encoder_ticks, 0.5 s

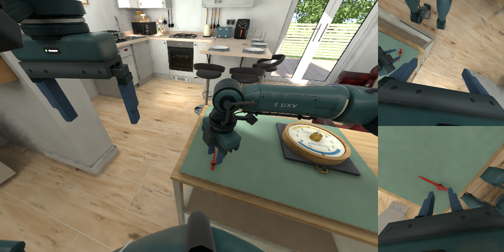R joints 96 28 -93 110 -85 88 142, 395 -62 61, 0 1 -100, -87 -49 -1, 33. L joints 112 45 -66 118 -55 115 -96, 307 174 270, 0 0 -100, 0 100 0, 110. Torso joints 361. Base. Camera 115 5 409, 77 4 -63, 6 -100 0
3145,2369,992,3301,1083,3047,3665,33,3322,2565,1294,3385,1423,3358,952,110,361,0,0,2048

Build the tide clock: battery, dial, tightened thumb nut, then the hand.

3128,2370,980,3300,1062,3033,3662,33,3322,2565,1294,3385,1422,3358,951,110,361,0,0,2048
